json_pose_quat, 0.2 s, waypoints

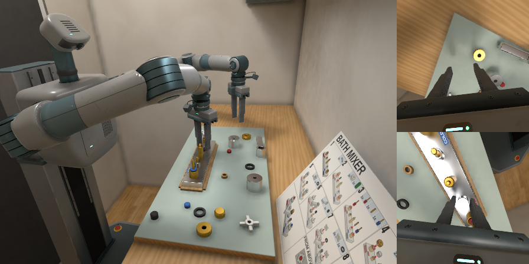R 487 175 75, 0 0 -100, -85 53 0, 39. L 606 417 114, 0 0 -100, 57 -82 0, 60. Base. Camera 713 -698 556, -25 87 -42, 97 25 -5
{"right": {"position": [0.487, 0.175, 0.075], "rotation": [0.002, -0.484, 0.875, 0.000], "gripper": 0.039}, "left": {"position": [0.606, 0.417, 0.114], "rotation": [0.001, 0.954, 0.300, -0.001], "gripper": 0.060}, "base": [0.000, 0.000, 0.000]}

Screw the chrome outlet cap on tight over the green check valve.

{"right": {"position": [0.487, 0.175, 0.074], "rotation": [0.001, -0.746, 0.666, 0.001]}}
